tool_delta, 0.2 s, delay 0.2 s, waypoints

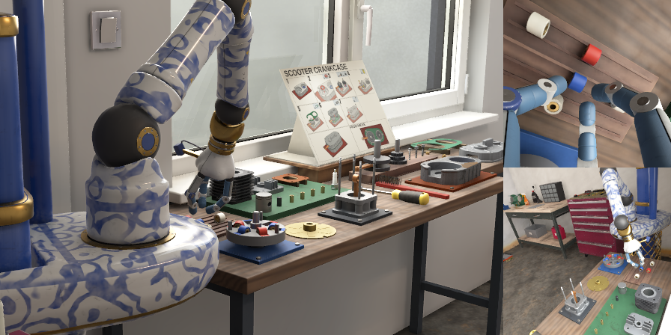R -103 512 1853, -26 94 23, 67 0 74, 23, tips 0 -32 147, 12 7 146, -11 7 146. Base. Camera 567, 0 22 98, 100 -1 0

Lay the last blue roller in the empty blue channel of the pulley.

R494500518500500499499t500500500i499500500m500500500 B500500500
